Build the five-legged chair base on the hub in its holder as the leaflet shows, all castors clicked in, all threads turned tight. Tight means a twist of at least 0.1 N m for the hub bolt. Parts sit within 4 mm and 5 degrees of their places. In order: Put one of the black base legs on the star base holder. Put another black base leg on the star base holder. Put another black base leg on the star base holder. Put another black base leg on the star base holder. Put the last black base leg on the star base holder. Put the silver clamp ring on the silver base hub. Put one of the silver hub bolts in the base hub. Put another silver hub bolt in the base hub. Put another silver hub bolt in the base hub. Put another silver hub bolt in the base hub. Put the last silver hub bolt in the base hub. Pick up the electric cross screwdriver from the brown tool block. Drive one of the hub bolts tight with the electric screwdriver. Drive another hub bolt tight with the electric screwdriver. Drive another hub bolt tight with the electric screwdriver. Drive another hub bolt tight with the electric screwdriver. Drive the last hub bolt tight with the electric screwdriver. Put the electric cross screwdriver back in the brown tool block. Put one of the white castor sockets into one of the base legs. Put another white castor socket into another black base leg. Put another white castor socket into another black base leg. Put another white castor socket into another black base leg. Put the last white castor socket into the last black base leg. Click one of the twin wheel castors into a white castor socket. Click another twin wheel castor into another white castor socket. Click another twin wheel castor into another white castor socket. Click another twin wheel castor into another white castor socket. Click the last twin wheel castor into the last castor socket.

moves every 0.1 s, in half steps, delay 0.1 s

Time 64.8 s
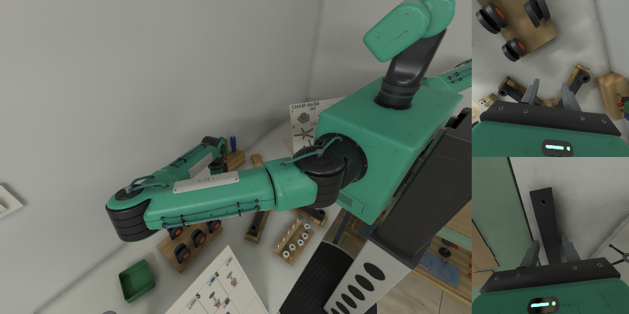C540 R667709485500600499425500566047e725585462 L472673405500600500484500599046e441596320

hold
hold
R499498497500500500460
R498498499500500500460
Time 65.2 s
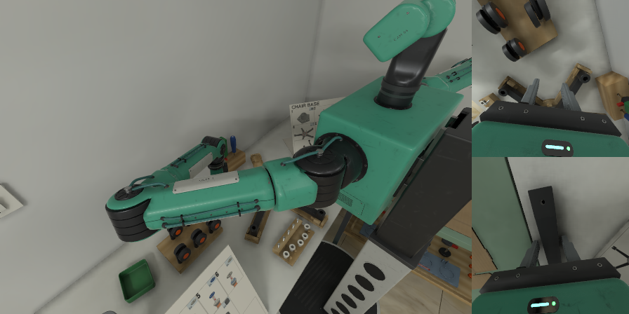C540 R667711485500600500425500566047e724585463 L472673405500600500484500599046e441596320

R500498500500500500463
hold
hold
hold
R497480497
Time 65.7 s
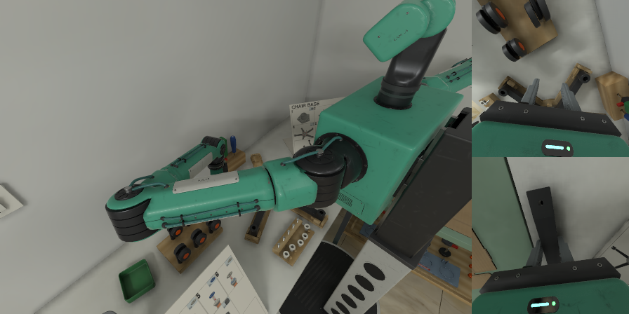C540 R667711485500600500425500566031e724585463 L472673405500600500484500599046e441596320

R490462494
R458454481501504498500
R425460467499508497500
R397468461497508497500
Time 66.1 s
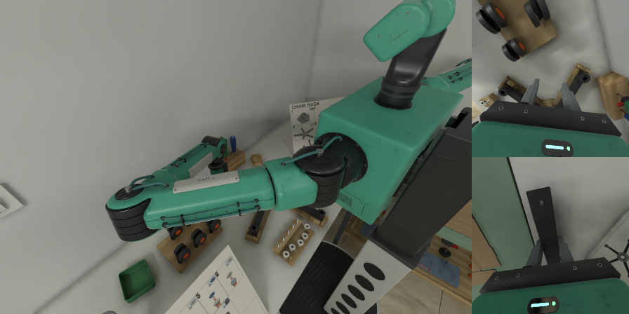C540 R664705484500600500425500567031e725584461 L473673405500600500484500599046e441596320

R385474458495508496500
R384478455495510496500
R385480453497510497500
R383482453497508497500
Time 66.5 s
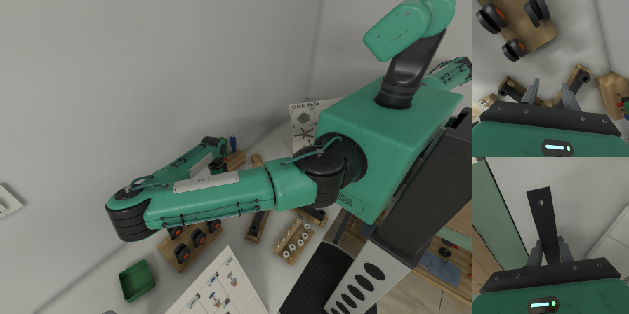C540 R641700475503600497430504572031e715591477 L472673405500600500484500599046e441596320

R383484453495508496500e376548609
R383486453495510496500e364544602
R384488455496510498500e354540588
R383490453496510498500
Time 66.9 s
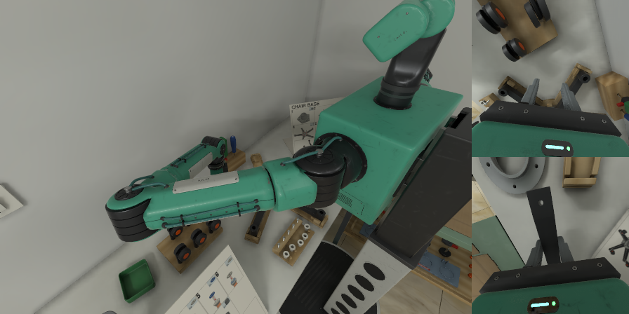C540 R617697466506600494435508576031e691601499 L472673405500600500484500599046e441596320

R383492453494510498500
R383494453494510498500
R381496454496508498500
R382498455496508498500e352532514
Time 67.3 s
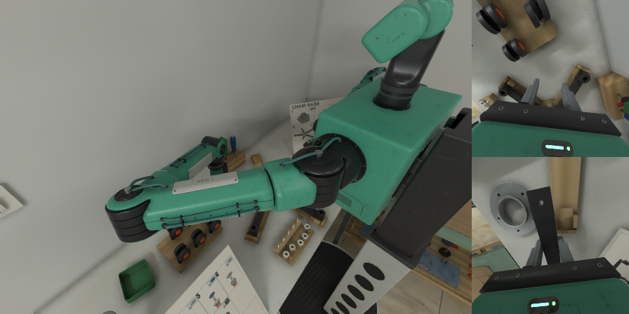C540 R592696456507599489441513580031e660610512 L472673405500600500484500599046e441596319

R384500455496510498500e358526503
R401506462496508498500
R420510468496506498500
R448516479
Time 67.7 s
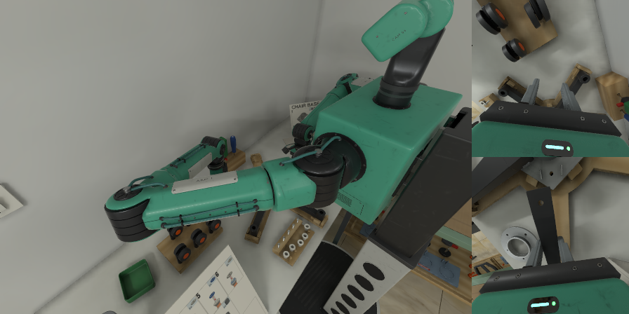C540 R568696447508599486447516583031e631616513 L472674405500600500484500599046e441596320

R475520488500502500500
R493514497
R500504500499502502500
hold
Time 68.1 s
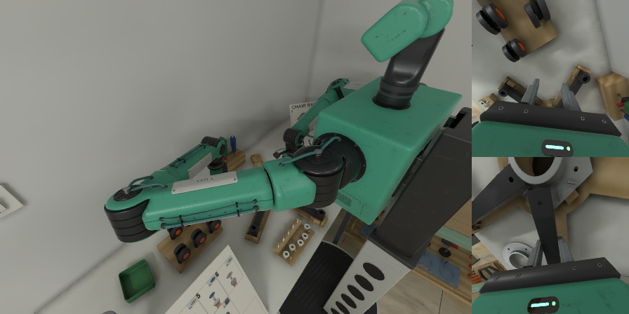C540 R560700444509599485448517584031e623620511 L472674405500600500484500599046e441596319

R503498499500500500500
R503498499
hold
hold
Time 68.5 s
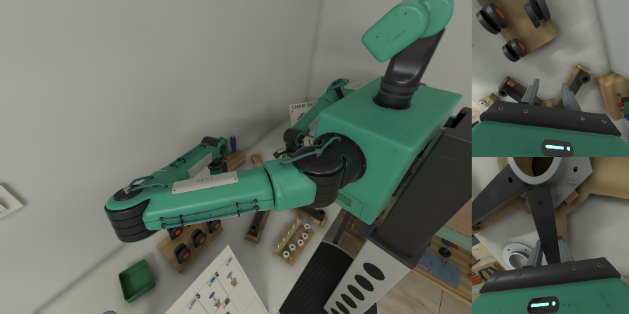C540 R560700444508599485449517584031e623621511 L472674405500600500484500599046e441596319

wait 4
R504498502
hold
R504498500
hold
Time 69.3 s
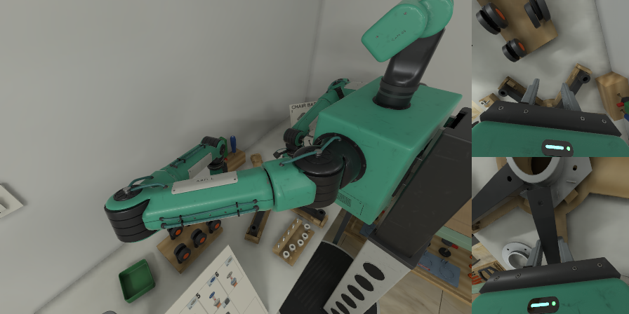C540 R561700445508599485449517584031e624620511 L472674405500600500484500599046e441596319

hold
R496504498500502500500
R492510499500504500500
R494514500
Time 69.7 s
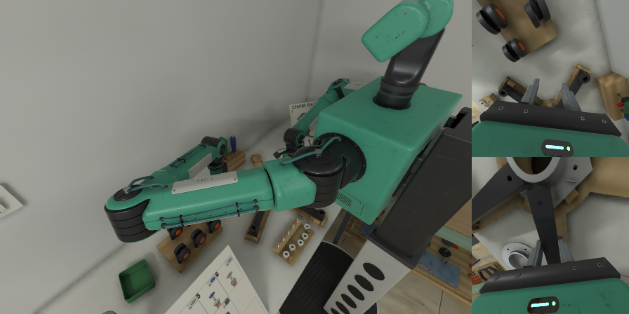C540 R561701445508599485449517584031e624621511 L472674405500600500484500599046e441596319

R497512501
R498508504501500503500
R498506506505500504500
R500506504510500508500
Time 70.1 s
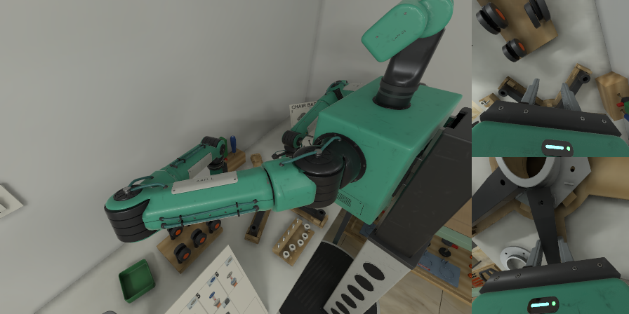C540 R559703445508599485450517585031e623622510 L472674405500600500484500599046e441596319

R502502501517500511500
R503502499520500510500
R505502498516500509500
R505502498509500506500
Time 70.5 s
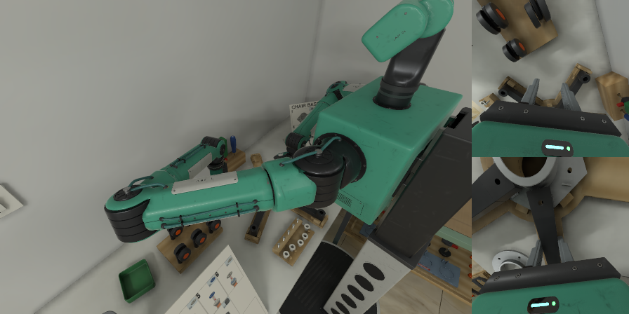C540 R559704445501600495449505586031e622623510 L472674404500600500484500599046e441596319

R503500497504500502500
hold
hold
R504500500500500500515
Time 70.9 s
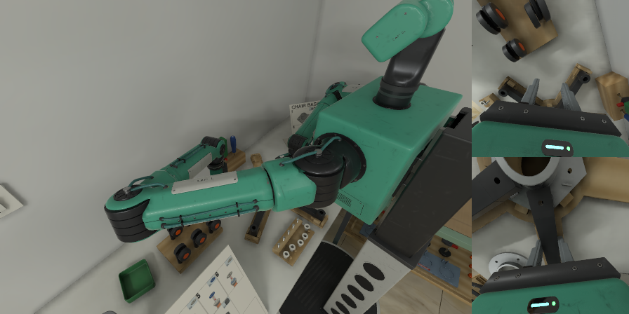C540 R559705445499600499450500586031e622624510 L472674405500600500484500599046e441596319

R504498500
hold
hold
hold
hold
